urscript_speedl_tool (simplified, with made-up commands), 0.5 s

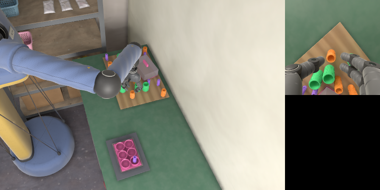R 2 1392 1064, 0 100 0, -90 0 43, 39, tips 0 -32 176, 15 30 178, -15 31 178. Camera 2363, 4 81 59, 100 -5 0

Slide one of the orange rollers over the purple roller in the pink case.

speedl(in_tool([-0.015, -0.016, 0.007, 0.00, 0.00, 0.00]), a=5)
rq_move(189)
set_thumb([0.000, 0.000, 0.000])
set_index([0.000, 0.000, 0.000])
set_middle([0.000, 0.000, 0.000])
